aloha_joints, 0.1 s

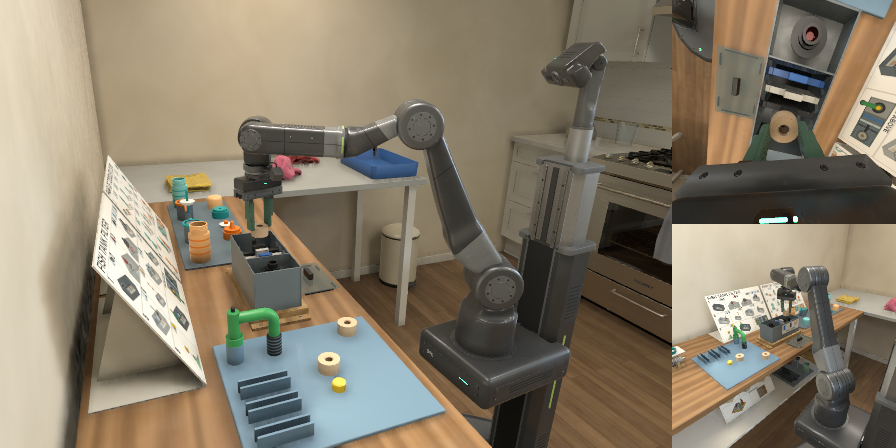R joints 27 37 51 0 92 48, 550 -319 173, 0 0 -100, 96 26 0, 39. Torso joints 341. Base. Camera 908 745 573, -45 -83 -34, -88 47 3
[0.466, 0.640, 0.896, 0.004, 1.601, 0.837, 0.35, 0.341, 0.000, 0.000, 0.000]

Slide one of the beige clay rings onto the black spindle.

[0.514, 0.691, 0.833, 0.005, 1.614, 0.824, 0.26, 0.341, 0.000, 0.000, 0.000]
